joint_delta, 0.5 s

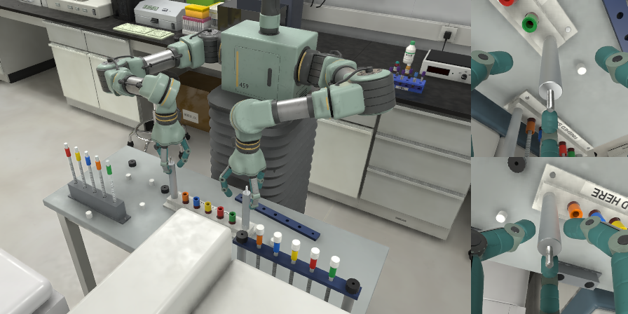R joints 86 25 -79 106 -135 124 136, 466 -81 151, 1 0 -100, 16 99 0, 32, tips 0 -23 146, 21 11 147, -21 12 147. L joints 111 36 -114 110 -104 88 -147, 468 174 150, 0 0 -100, -99 17 0, 80, tips 0 54 147, 39 -23 146, -38 -22 145. Torso joints 336. Base. Camera 1181 557 831, -71 -42 -57, -51 86 1

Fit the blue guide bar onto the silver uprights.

R500500500500500500500501t500500500i500500500m500500500 L500500500500500500500473t500480488i490506488m509506489 B500500500
